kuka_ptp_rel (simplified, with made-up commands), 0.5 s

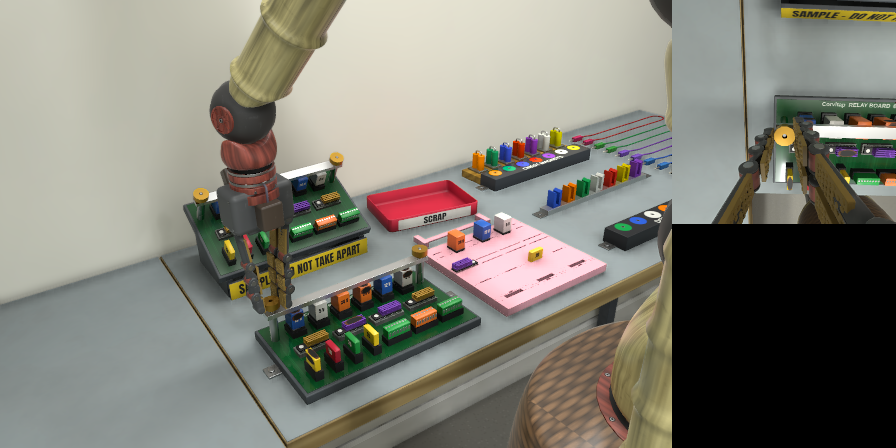R joints -25 13 34 93 0 40 -158, 529 228 99, 0 -1 -100, 4 -100 1, 24. Torso joints 258. Base. Camera -160 514 589, 77 -45 -46, -53 -84 -6

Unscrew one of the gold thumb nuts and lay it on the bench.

PTP_REL {A1 -0.07, A2 -0.41, A3 -0.24, A4 0.10, A5 0.01, A6 0.32, A7 -3.57}
GRIP(14.4)
